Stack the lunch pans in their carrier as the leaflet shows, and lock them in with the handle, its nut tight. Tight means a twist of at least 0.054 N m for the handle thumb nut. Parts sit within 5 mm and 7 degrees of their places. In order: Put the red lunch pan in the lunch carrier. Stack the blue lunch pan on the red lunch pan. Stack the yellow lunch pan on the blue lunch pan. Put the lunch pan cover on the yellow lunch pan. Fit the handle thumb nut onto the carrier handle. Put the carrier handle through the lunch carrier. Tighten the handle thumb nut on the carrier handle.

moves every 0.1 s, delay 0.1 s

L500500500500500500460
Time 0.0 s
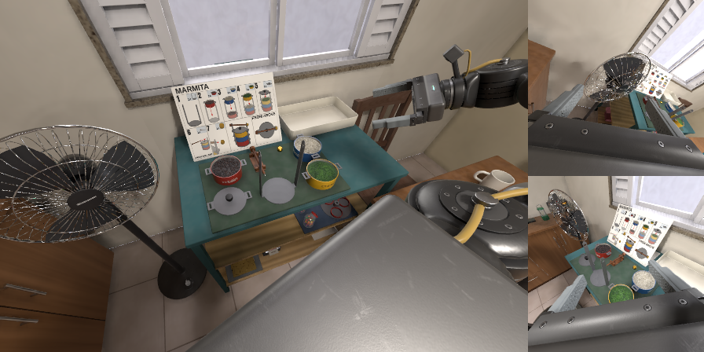C549 R573567368416543533528482594110e647538279 L350570257500530595594466511110e376575140

L507501505499502501460
L518502513498504503460
L530502523497506505460
L539502530496509506460
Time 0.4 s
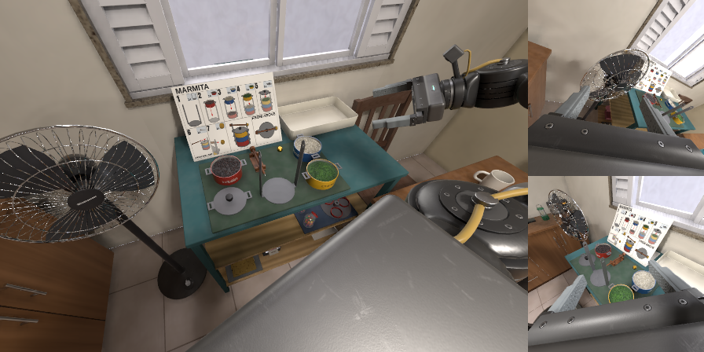C548 R573567368416543533528482594110e647538279 L357571262503533595595470507074e374571142

L544503534495510507471
L545503535495511508500
L546503535495511508500
L546504534496511507500
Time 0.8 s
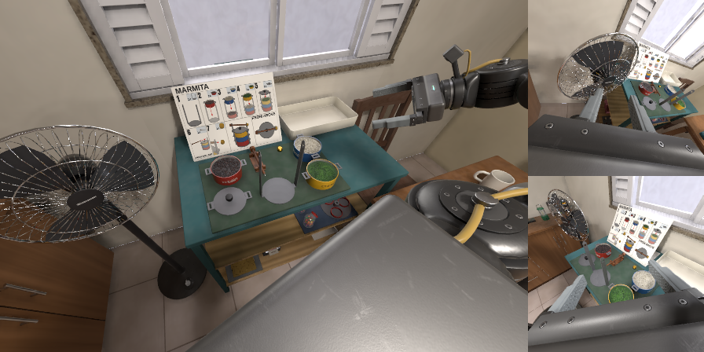C549 R573567368416543533528482594110e647538279 L374572276513540591598481495045e365552151

L546504534496510507500e482434547
L546503535495510508500e484438556
L547503536495511508500e488444565
L546504535495511507500e495449569
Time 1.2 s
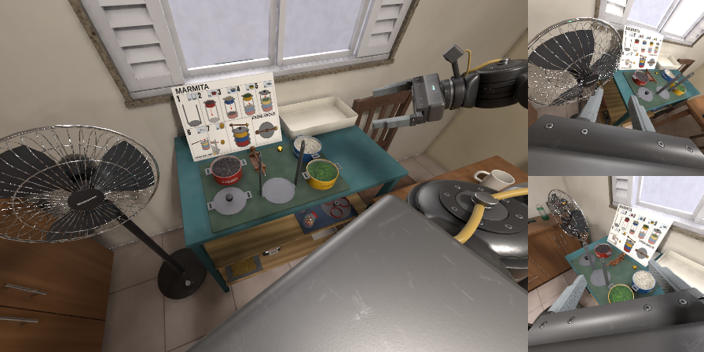C549 R573567368416543533528482594110e647538279 L393573290520548585598490482045e358526173

L545504534496511507500
L544503533496511507500
L538502529496509506500
L531502523497507505500
